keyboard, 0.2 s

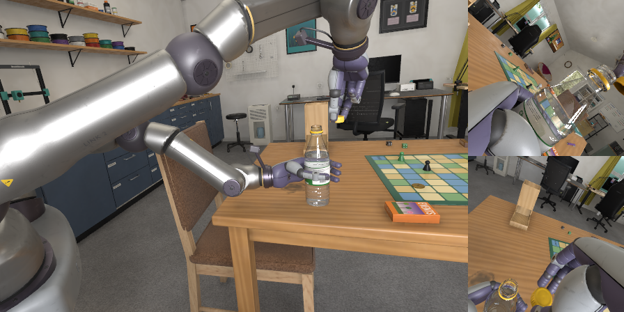R 235 106 641, -14 98 10, 59 0 81, 25, tips 17 30 137, 24 71 138, 6 72 137, -11 28 71. L 219 253 646, 73 1 -68, -68 -1 -73, 51, tips 17 -18 137, 26 -87 138, 6 -84 138, -15 -85 134. Camera 1099, -3 28 96, 99 10 0

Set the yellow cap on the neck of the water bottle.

R> x15 L> d3 s2 x10 thumb 0 -6 0 middle 0 7 0 ring 1 7 0
